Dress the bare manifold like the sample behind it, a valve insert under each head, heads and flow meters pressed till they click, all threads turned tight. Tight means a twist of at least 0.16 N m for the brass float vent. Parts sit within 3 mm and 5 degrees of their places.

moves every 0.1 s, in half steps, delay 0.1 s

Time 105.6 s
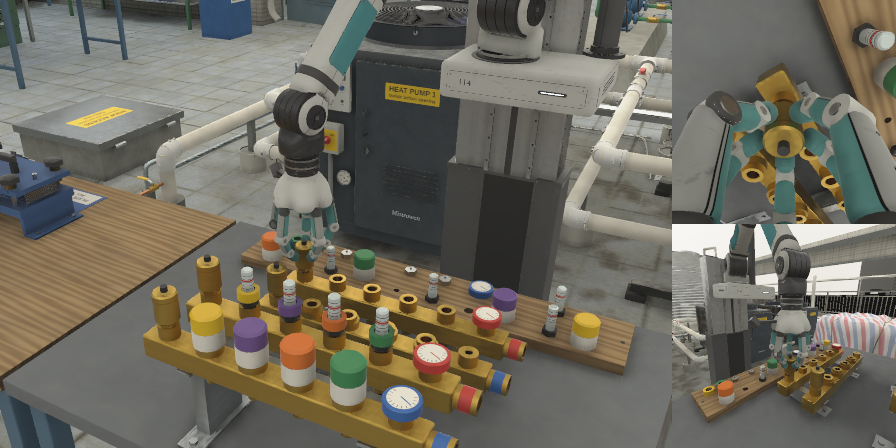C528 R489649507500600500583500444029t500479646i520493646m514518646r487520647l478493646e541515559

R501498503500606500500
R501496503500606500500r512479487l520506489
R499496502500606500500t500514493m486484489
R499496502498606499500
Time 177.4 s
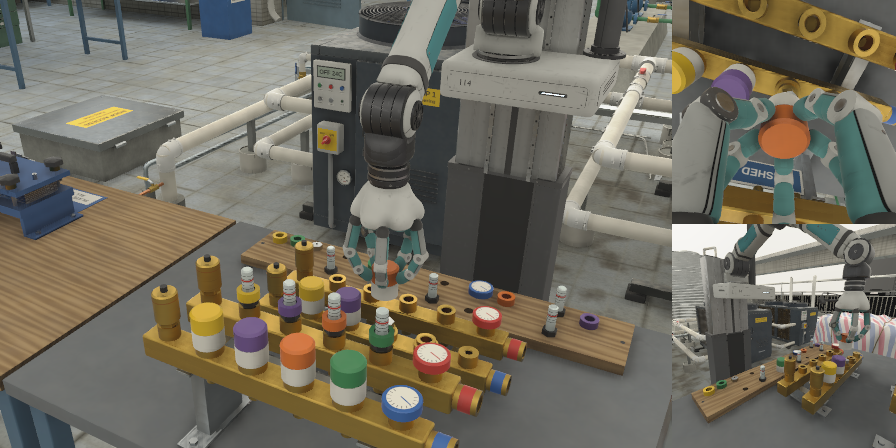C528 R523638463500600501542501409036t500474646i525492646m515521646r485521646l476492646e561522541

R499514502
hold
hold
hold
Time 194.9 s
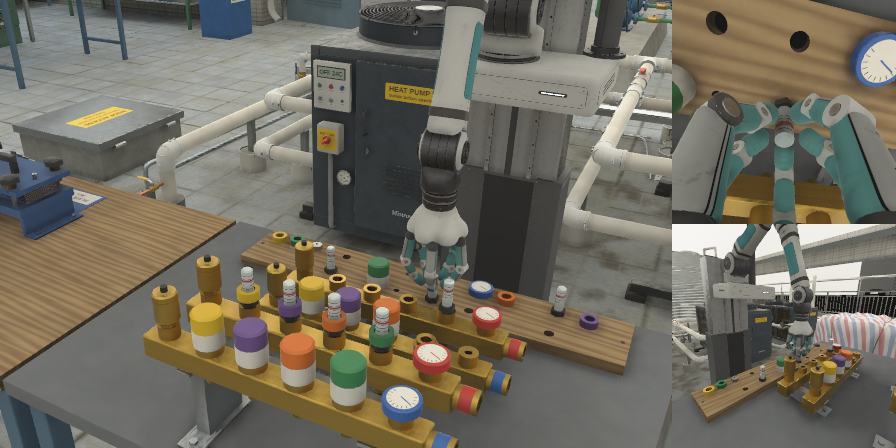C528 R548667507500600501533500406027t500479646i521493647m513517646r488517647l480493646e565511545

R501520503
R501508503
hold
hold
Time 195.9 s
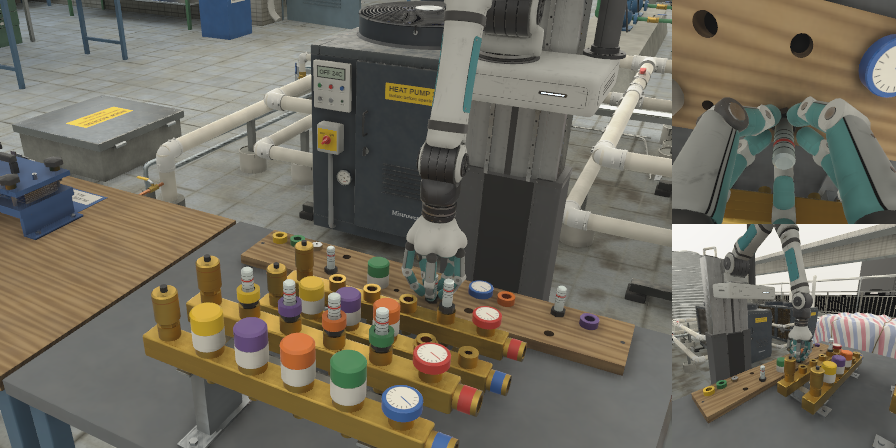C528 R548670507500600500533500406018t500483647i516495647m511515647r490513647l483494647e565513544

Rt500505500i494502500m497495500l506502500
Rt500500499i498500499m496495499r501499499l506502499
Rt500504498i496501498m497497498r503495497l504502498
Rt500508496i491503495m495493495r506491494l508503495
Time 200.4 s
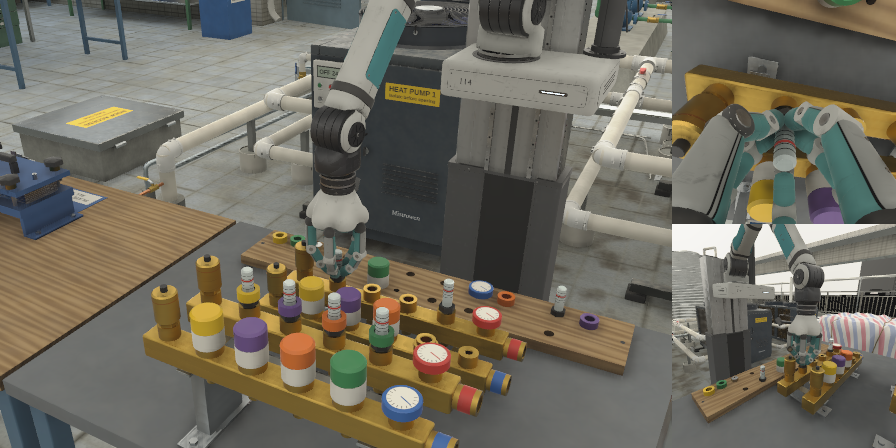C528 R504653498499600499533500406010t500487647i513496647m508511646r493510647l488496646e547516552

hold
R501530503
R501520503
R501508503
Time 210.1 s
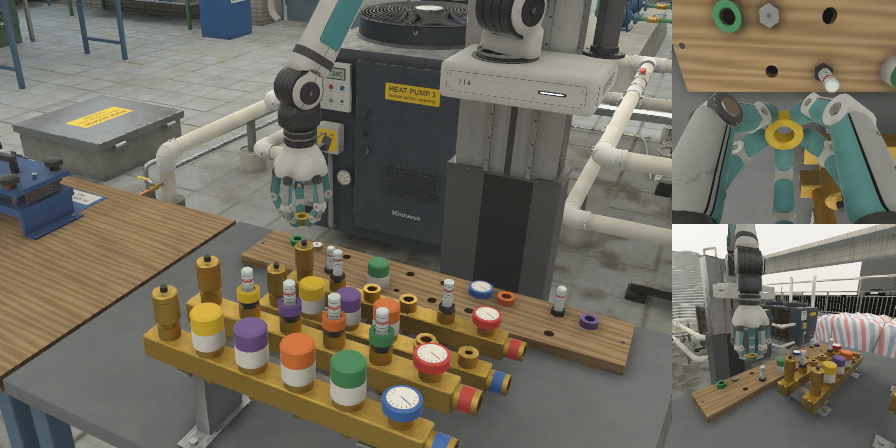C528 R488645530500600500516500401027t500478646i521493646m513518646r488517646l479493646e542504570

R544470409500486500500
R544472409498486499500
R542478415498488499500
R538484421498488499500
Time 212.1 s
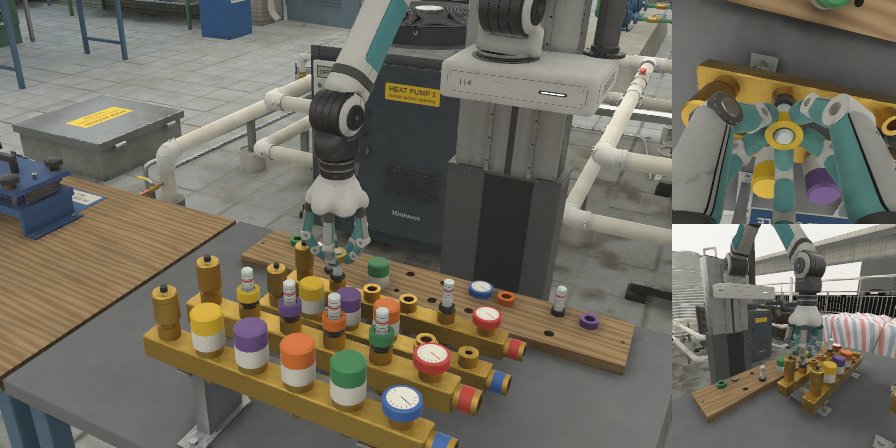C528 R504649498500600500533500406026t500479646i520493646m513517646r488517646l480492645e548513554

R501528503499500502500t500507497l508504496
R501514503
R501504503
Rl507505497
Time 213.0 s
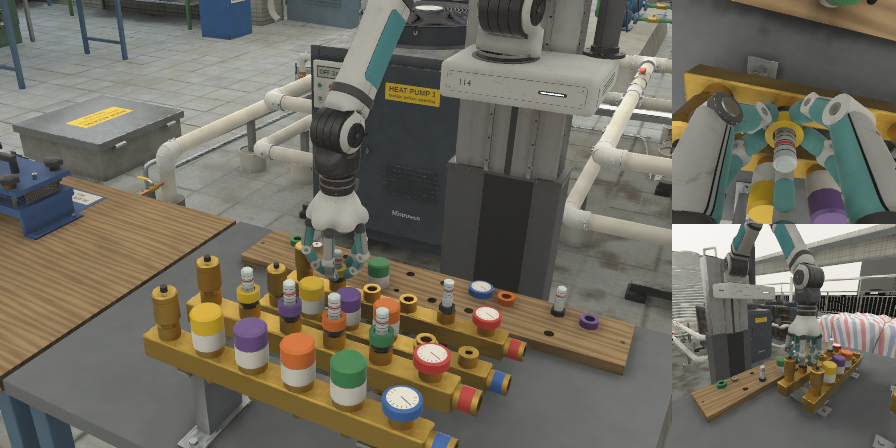C528 R504654498500600500533500406027t500478646i521493647m513517646r488517646l480492646e547516553

Rm500501500r499501500l499500500
Rt500499500i501500500m501501500l499500500
Ri501500500r499501500
R499498502t500495500i505498500m503504500r497504500l495498500
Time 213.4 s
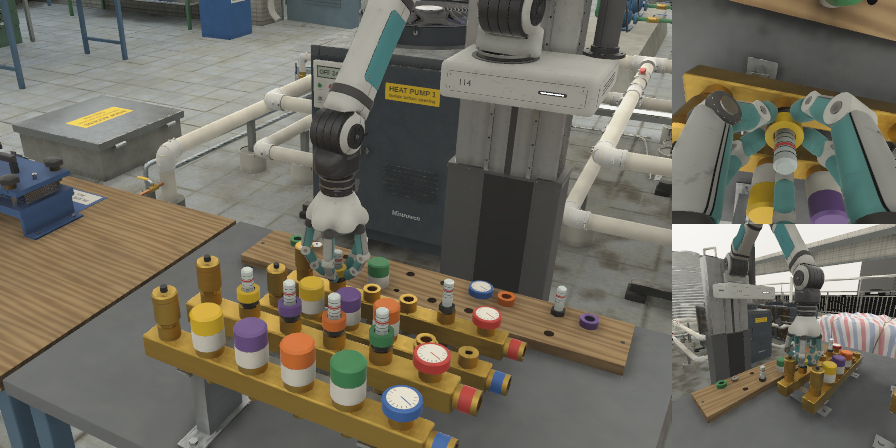C528 R504654498500600500533500406030t500477646i522492647m514519647r487519647l478492646e547516553

R499494502t500494500i506499500m503505500r496506500l494499501
R501474503i505499500r496505500l494499501
R501448503l497500501
R501424506500504500500r499501500
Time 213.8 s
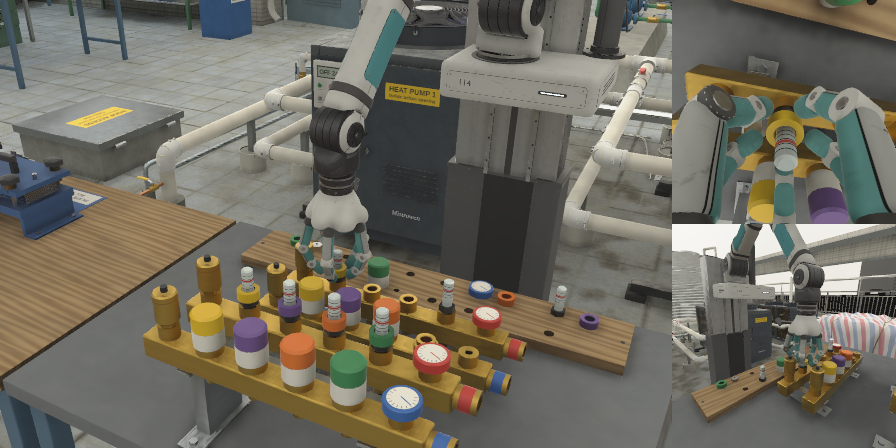C528 R504650498500600500533500406042t500471646i527491647m517523647r483524647l473491646e549513554

R498410510500508500500
R490410532500512500500
R484422555500516500500
R475446578501518498500
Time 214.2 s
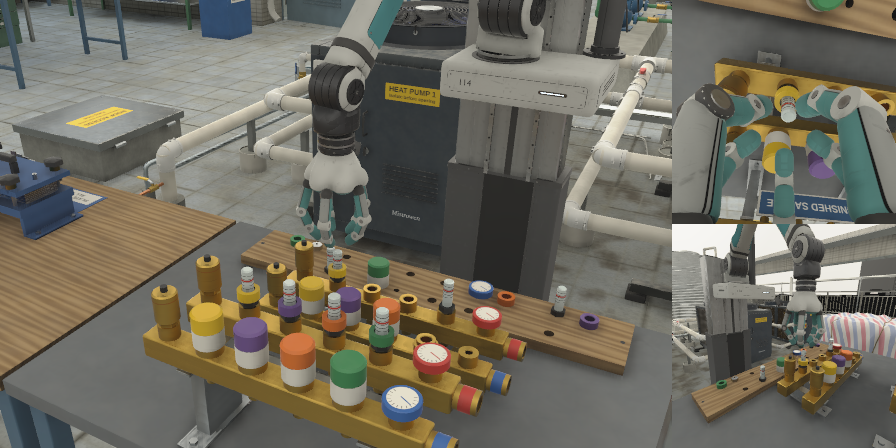C528 R502632502499600500527500404043t500471646i528491647m517524647r483524647l472491647e553500563

R470472592501516498500
R469496598500516500500
R468510599500518500500
R469522598500518500500
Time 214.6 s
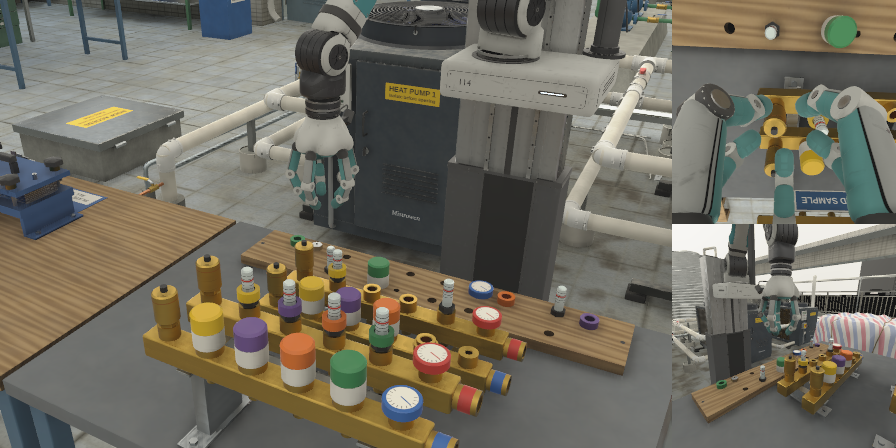C528 R496628522500600499514499401043t500471646i528491647m517524647r483524647l472491647e551495573

R470530596500518500500
R472538593502516501500
R472544590502516501500
R472552585502518501500
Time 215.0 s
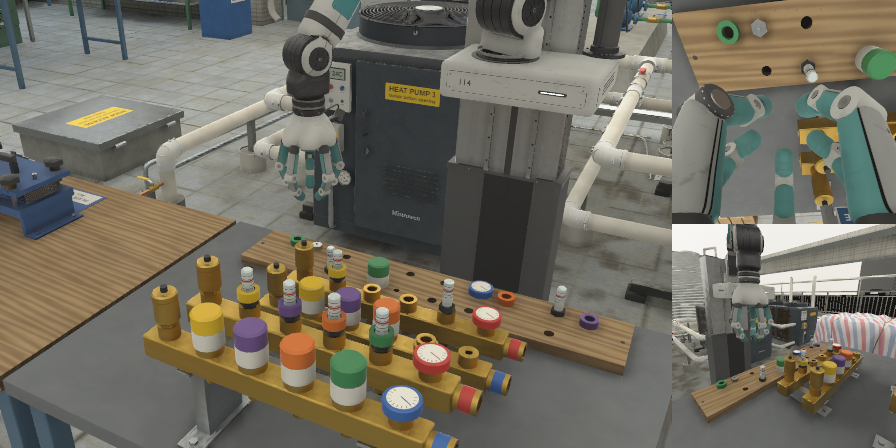C528 R489635542500600499501499400043t500471646i528491647m517524647r483524647l472491647e544496580

R475558582500518500500
R480562571500518500500
R483562559502516501500
R489554536502512501500
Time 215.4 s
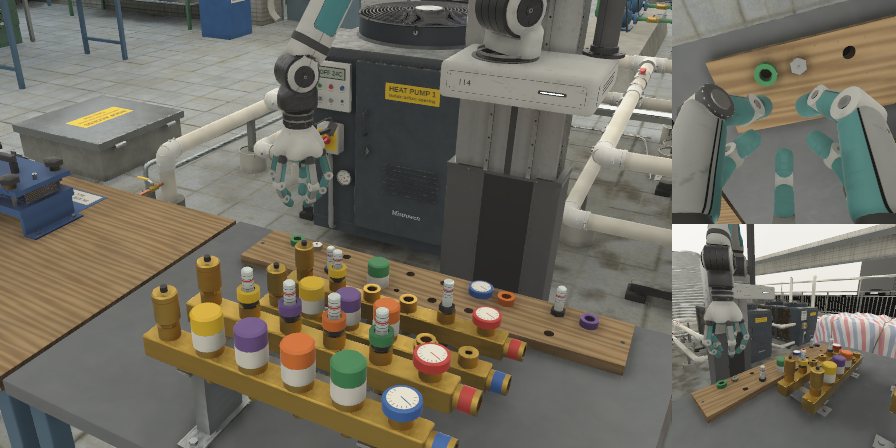C528 R484648558500600499488499401043t500471646i528491647m517524647r483524647l472491647e535502584

R495542518500510500500
R500522507
R502506504
hold
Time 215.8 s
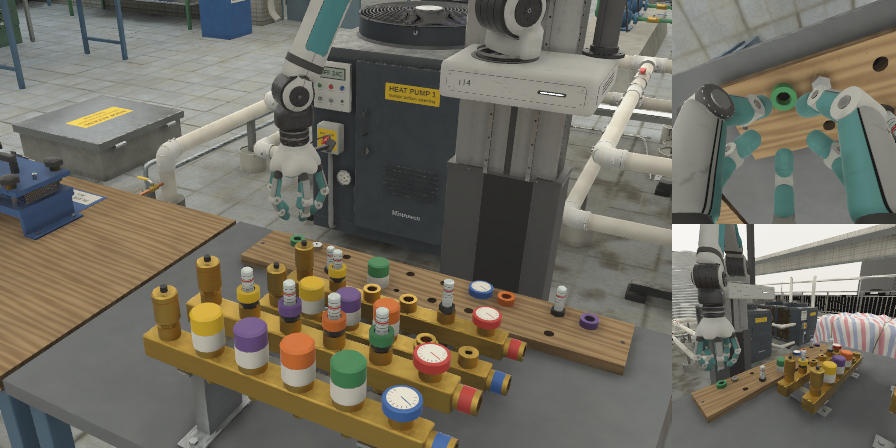C528 R482656562500600500482500402043t500471646i528491647m517524647r483524647l472491647e531506584

hold
R502518501
R500538500
R500546500
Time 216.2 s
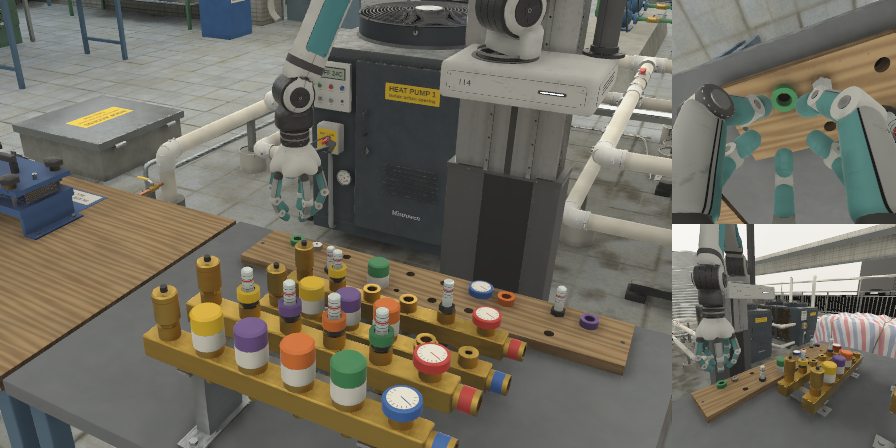C528 R483659562500600500482500402043t500471646i528491647m517524647r483524647l472491647e529509583

R502544501
R503544502
R502542501
R502532501
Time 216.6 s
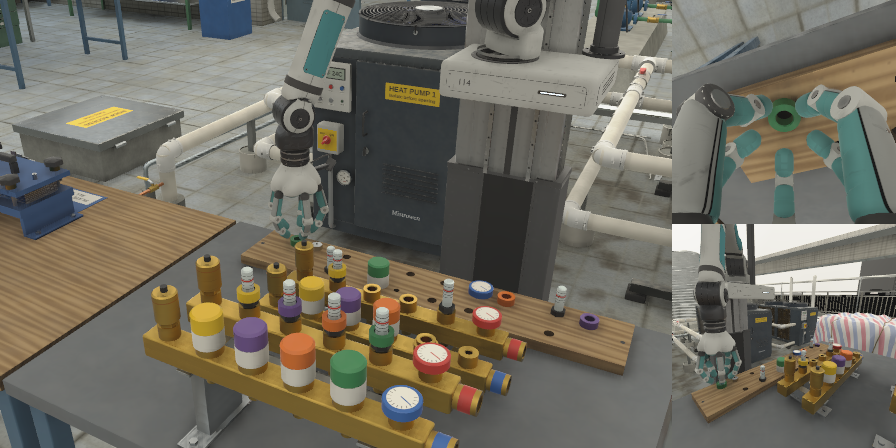C528 R482669562500600500482500402043t500471646i528491647m517524647r483524647l472491647e525517581

R502520501
R502508501
hold
hold
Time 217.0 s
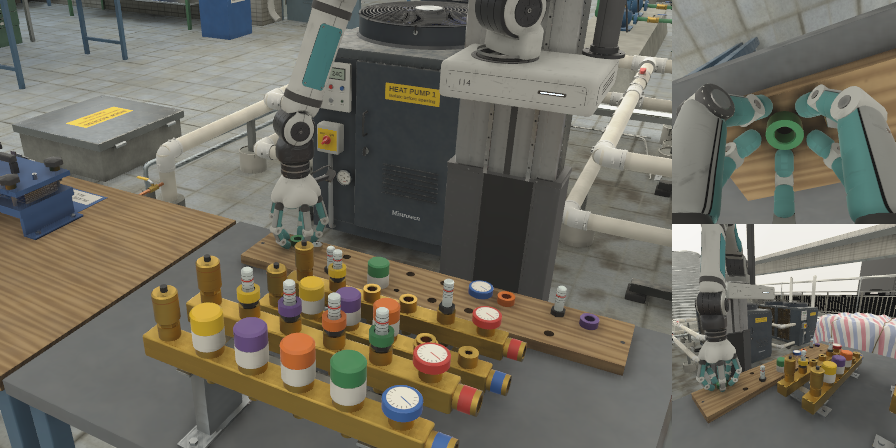C528 R482673562500600500482500402043t500471646i528491647m517524647r483524647l472491647e524519581

Rt500503500i497501500m498497500r502497500l503501500
Rt500505500i495502500m497496500r503496500l505502500
Rm497496500r503496500
Rt500505500i495502500m497496500r503496500l505502500
Rt500505500i495502500m497496500r503496500l505502500
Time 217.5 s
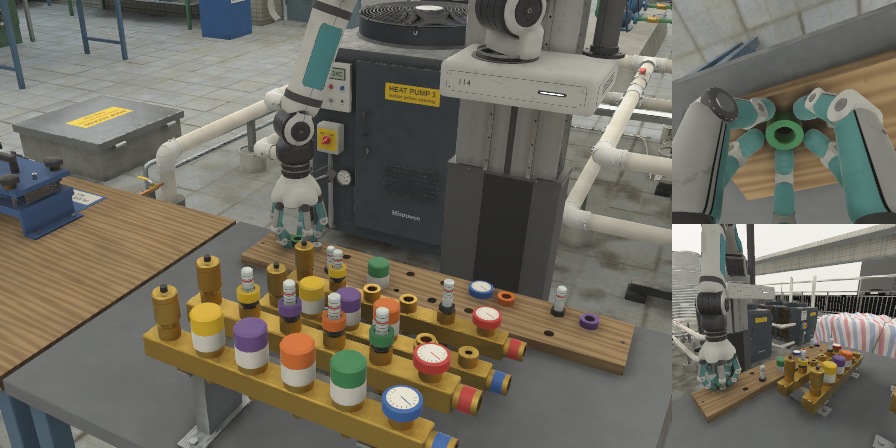C528 R482673562500600500482500402034t500475646i524492647m515520647r485521647l476492647e524519581

Rt500505500i495502500m497496500r503496500l505502500
Rt500505500i495502500m499499500r503495500l503501500
Rt500502499i496501498m497496498r502496498l504501498
Rt500505497i492502495m494492495r505493495l508503495
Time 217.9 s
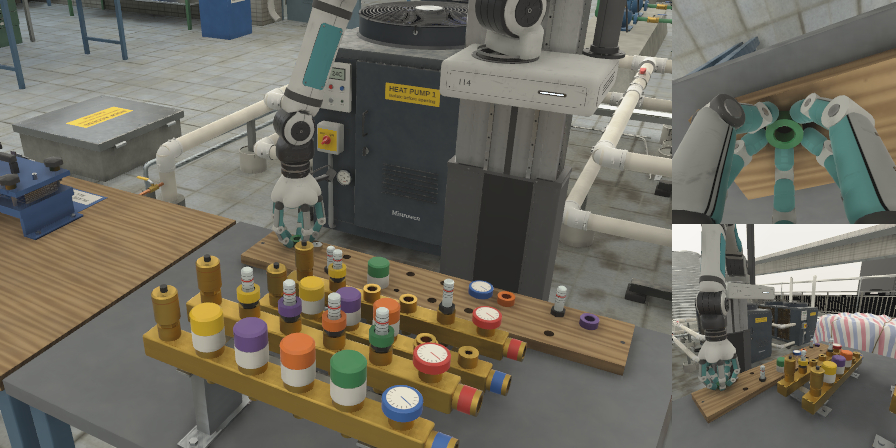C528 R482673562500600500482500402028t500479647i521493648m513519648r487518648l479493647e524519581

Rl509503495
R503490499m495493496l508503496
R505472496502498501500
R513454485502496501500i493503497
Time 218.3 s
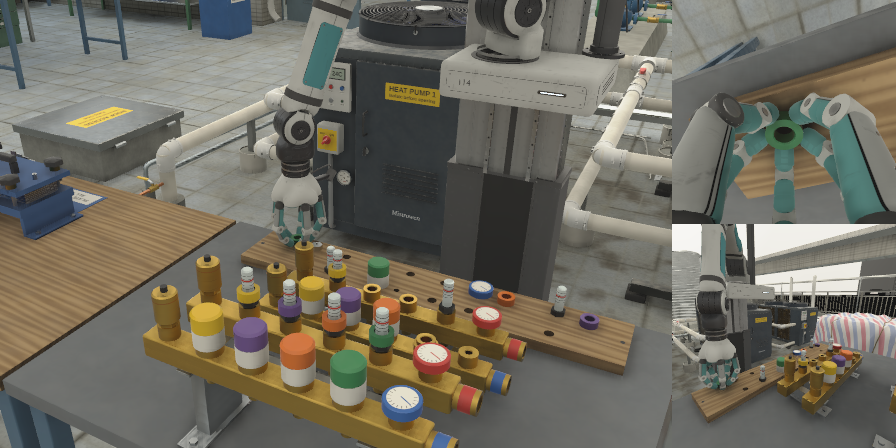C528 R483671561500600500483500402027t500479647i520493646m513518647r488518646l479493646e525517581

R530444465500494500500
R545442446500492500500
R553446434500492500500
R557452428498492499500
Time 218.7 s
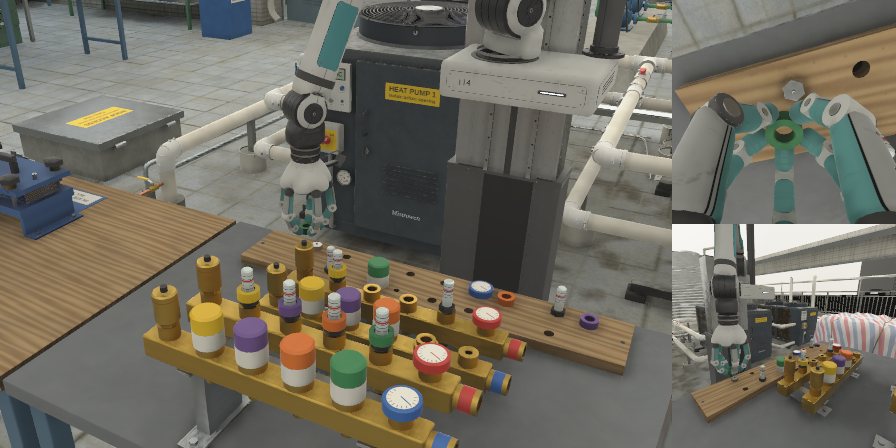C528 R491659551499600500488500401027t500479647i521493646m513518647r488518646l480493646e534507576

R560456425498492499500
R559462422500494500500
R560466420500494500500
R560468420498492499500
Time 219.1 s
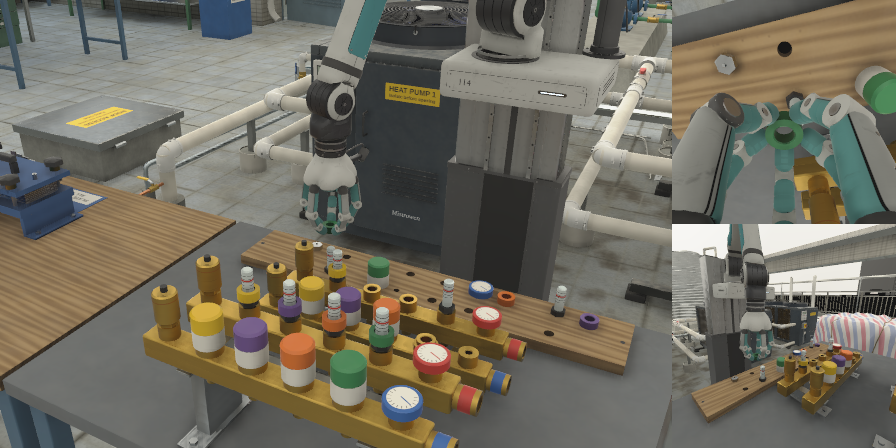C528 R504651534499600500493500400027t500479647i521493646m513518647r488518646l480493646e545502569

R561468423498492499500
R562470421498492499500
R560474420498492499500
R560476420501492498500
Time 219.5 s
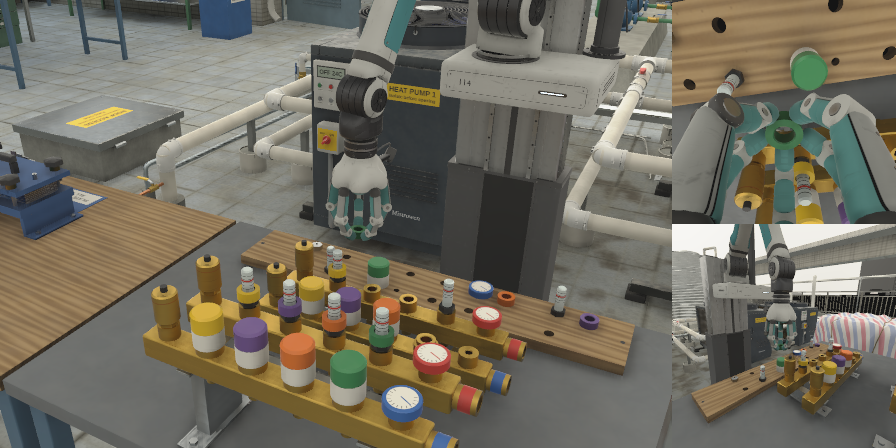C528 R517645516499600500499500400027t500479647i521493646m513518647r488518646l480493646e555499563

R560476420501492498500
R563478420498492499500
R563480420498492499500
R562482421498492499500
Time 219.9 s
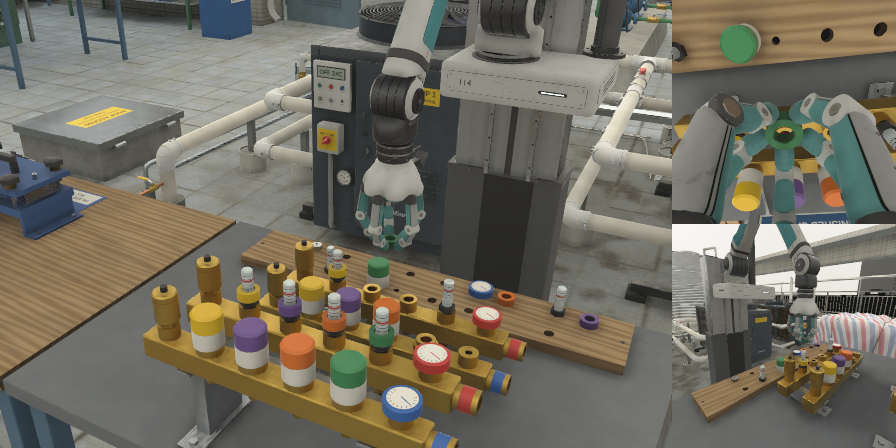C528 R531640498500600501505501400027t500479647i521493646m513518647r488518646l480493646e564500556

R560482420498494499500
R559486422498494499500
R557490425500492500500i493504496m496493496r503494497
R548496438500492500500
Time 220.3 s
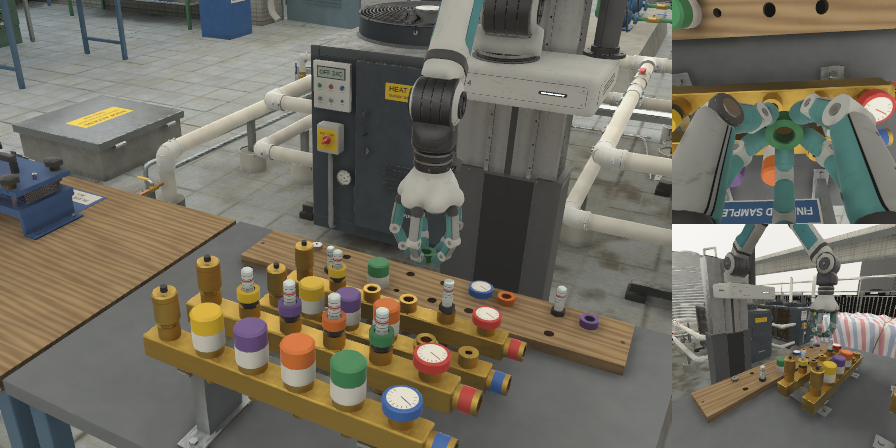C528 R544638480499600501510501401027t500479647i521493646m513518647r488518646l480493646e571504549

R534502455498494499500
R519504477
R506502492
hold
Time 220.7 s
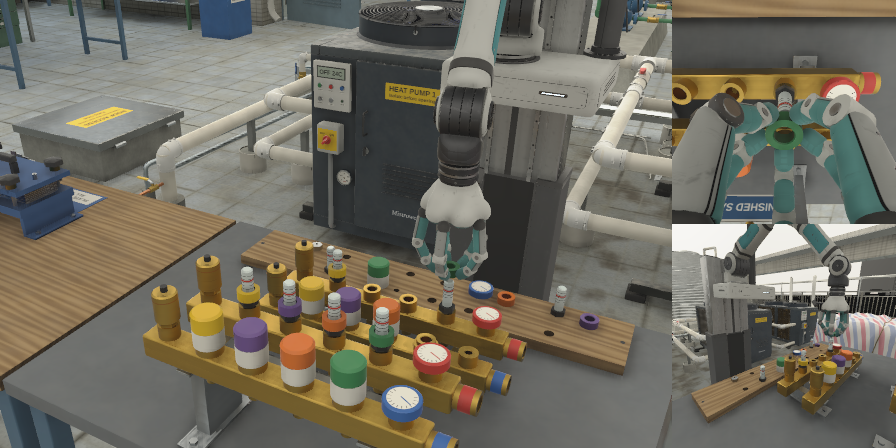C528 R549638474500600500513501401027t500479646i521494646m513518646r487518646l479493646e573507545

hold
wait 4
R498496503
hold
hold
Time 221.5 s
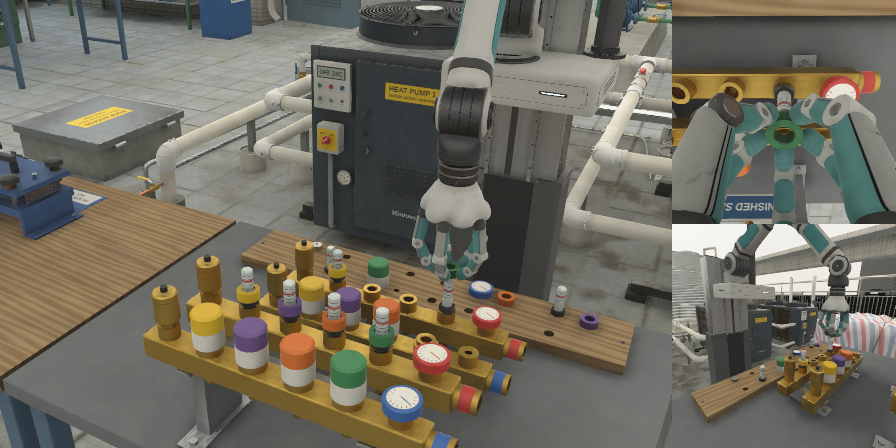C528 R549638474500600500513500401027t500479646i521494646m513518646r487518646l479493646e573507546

Rt500506497i493503497r504494497
R499500504t500507496i492503496m495492496r505493496l509503496
R499508504t500508496i491503496m494491495r506492496l510503495
R501516506i490504495
R501516506r506491495
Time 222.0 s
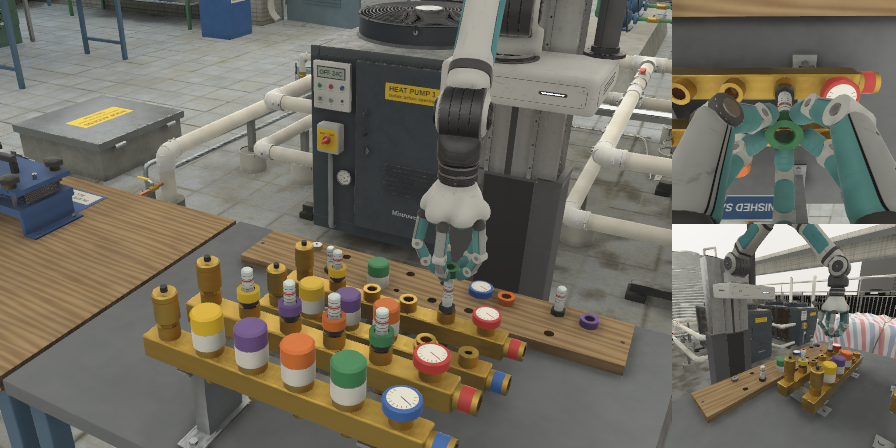C528 R549640474500600500513500401027t500479646i520493646m513518646r488518646l480493646e573508545

R499516504
R499526504
R499538502
R499544502
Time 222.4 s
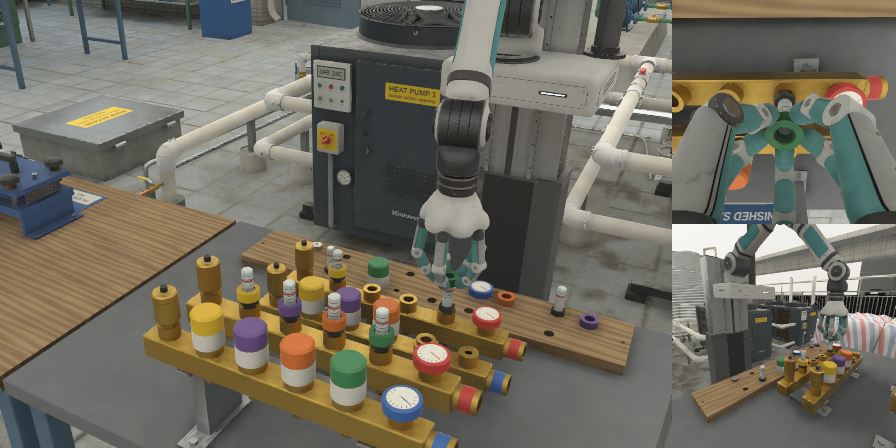C528 R549645474500600500513500401027t500479646i520494646m513518646r488518646l480493646e572511543

R498542503
R499530504
R499516504
R499506504
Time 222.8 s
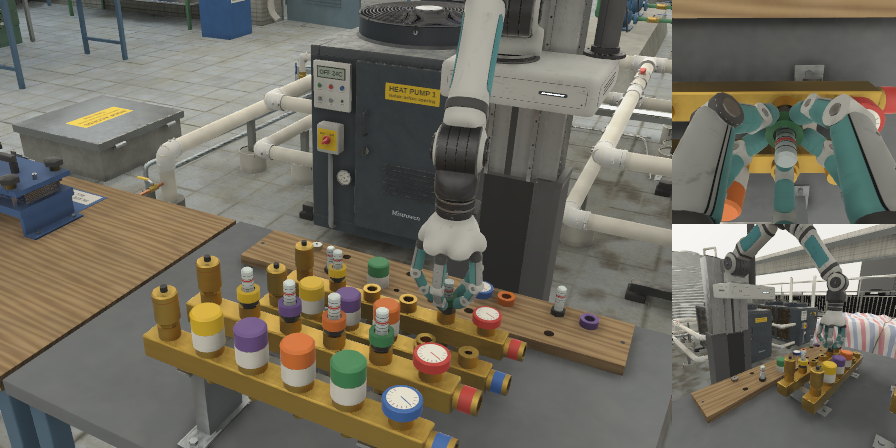C528 R549653474500600500513500401027t500479646i520494646m513518646r488518646l480493646e571515540

hold
hold
Rt500504498i495502498m497495498r503495498l505502498
R499502502500498500500t500501500i499500500m500499500r500499500l501500500
Rt500499500i501500500m500501500r500501500l499500500
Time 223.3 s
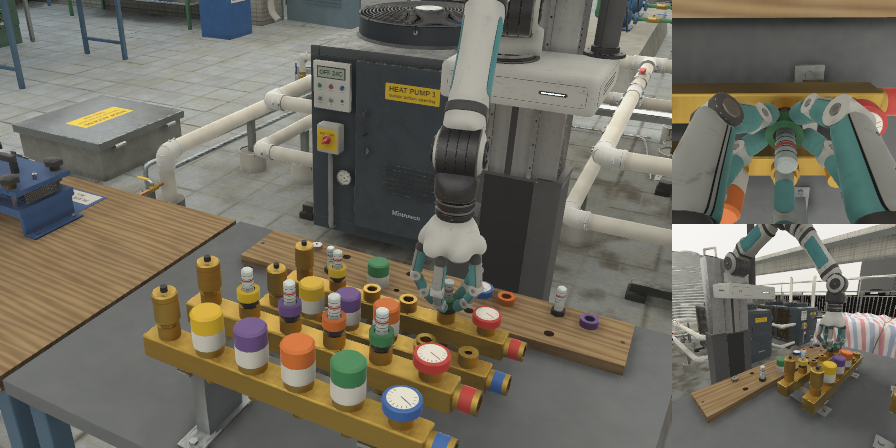C528 R549653474500600500513500401027t500479646i521493647m513518647r488518647l480493646e571515540

R499502504500500500500m500501500r499501500l499500500
Rt500499500i501500500m500501500
Rt500499500m501501500r499501500l499500500
Rt500495500i505498500m503504500r497504500l495498500
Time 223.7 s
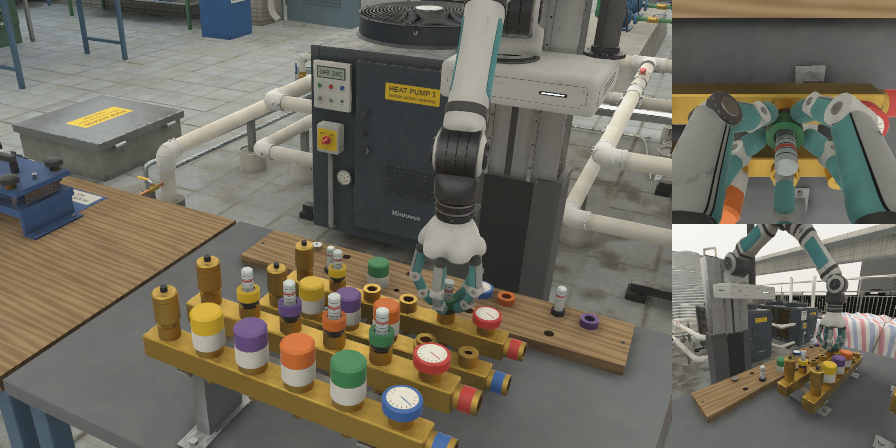C528 R549654474500600500513500401031t500477646i522493647m514520647r487519647l478493647e571516540

R499494502t500495500m504504499r497504500
R499474502t500495500m503503500l496499500
R501448503m501501500
R502424504l499500500
